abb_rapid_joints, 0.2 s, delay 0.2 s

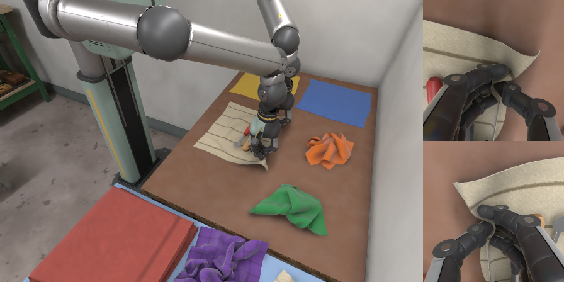R joints 94 9 -119 70 -65 13 -28, 604 -77 820, 0 -1 -100, -100 -1 0, 0, tips 0 -8 145, 23 -9 142, 0 8 148, -23 -1 144. L joints 95 10 -121 71 -63 14 -26, 607 80 820, 1 0 -100, 100 1 1, 0, tips 0 9 145, 23 7 142, 0 -8 147, -23 1 144. Torso joints 716. Base. Camera 726 -655 1429, -34 63 -70, 89 45 -2
T_ROB_R: MoveAbsJ [94.4,9.4,-119.1,70.4,-64.6,13.2,-27.7], vmax, fine, tool0;
T_ROB_R: g_MoveTo 0.0;
T_ROB_R: Set_thumb [0.0,-8.2,145.0];
T_ROB_R: Set_index [23.0,-9.2,141.5];
T_ROB_R: Set_middle [0.0,8.1,148.1];
T_ROB_R: Set_ring [-23.0,-1.3,144.3];
T_ROB_L: MoveAbsJ [95.3,9.6,-120.8,71.2,-62.9,13.6,-26.0], vmax, fine, tool0;
T_ROB_L: g_MoveTo 0.0;
T_ROB_L: Set_thumb [0.0,9.2,144.6];
T_ROB_L: Set_index [23.0,7.1,141.5];
T_ROB_L: Set_middle [0.0,-7.9,147.4];
T_ROB_L: Set_ring [-23.0,0.9,144.2];
Set_torso [715.6];
Set_base [0.0,0.0,0.0];

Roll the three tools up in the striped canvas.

T_ROB_R: MoveAbsJ [97.0,11.8,-117.5,76.3,-66.0,10.8,-24.6], vmax, fine, tool0;
T_ROB_R: g_MoveTo 0.3;
T_ROB_R: Set_thumb [0.0,13.5,132.6];
T_ROB_R: Set_index [23.0,-10.4,140.8];
T_ROB_R: Set_middle [0.0,-9.4,140.7];
T_ROB_R: Set_ring [-23.0,-7.4,141.2];
T_ROB_L: MoveAbsJ [98.0,11.9,-119.2,76.9,-64.4,11.6,-23.5], vmax, fine, tool0;
T_ROB_L: g_MoveTo 0.2;
T_ROB_L: Set_thumb [0.0,-10.3,134.0];
T_ROB_L: Set_index [23.0,8.3,141.2];
T_ROB_L: Set_middle [0.0,6.7,141.6];
T_ROB_L: Set_ring [-23.0,5.8,141.1];
Set_base [-0.2,0.0,0.0];
